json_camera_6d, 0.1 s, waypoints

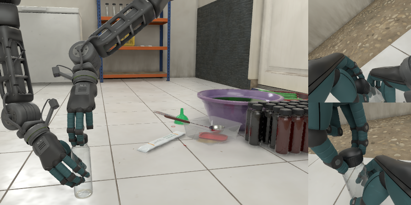R -186 179 682, 64 66 40, 32 24 -92, 35, tips 16 20 124, 22 69 125, 4 71 125, -12 66 121. L -188 88 658, 1 98 20, -14 -20 97, 32, tips 16 -23 124, 25 -69 125, 6 -71 125, -10 -43 56. Base. Camera 380, 0 -98 -19
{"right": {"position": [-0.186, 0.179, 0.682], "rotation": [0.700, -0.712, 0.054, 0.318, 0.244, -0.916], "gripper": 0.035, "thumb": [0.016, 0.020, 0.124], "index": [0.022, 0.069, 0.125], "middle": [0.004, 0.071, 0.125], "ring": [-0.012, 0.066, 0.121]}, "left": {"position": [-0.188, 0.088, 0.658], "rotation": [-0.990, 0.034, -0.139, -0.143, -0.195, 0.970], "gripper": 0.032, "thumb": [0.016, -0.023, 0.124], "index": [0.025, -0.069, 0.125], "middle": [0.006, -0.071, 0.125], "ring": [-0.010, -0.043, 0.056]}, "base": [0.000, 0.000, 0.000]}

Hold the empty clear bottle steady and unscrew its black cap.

{"right": {"position": [-0.186, 0.179, 0.682], "rotation": [0.700, -0.713, 0.048, 0.318, 0.251, -0.914], "gripper": 0.020, "thumb": [0.021, 0.060, 0.109], "index": [0.021, 0.049, 0.118], "middle": [0.005, 0.059, 0.121], "ring": [-0.011, 0.061, 0.119]}, "left": {"position": [-0.189, 0.089, 0.659], "rotation": [-0.990, 0.033, -0.140, -0.143, -0.195, 0.970], "gripper": 0.032, "thumb": [0.016, -0.021, 0.124], "index": [0.025, -0.071, 0.125], "middle": [0.006, -0.072, 0.125], "ring": [-0.010, -0.042, 0.056]}, "base": [0.000, 0.000, -0.001]}
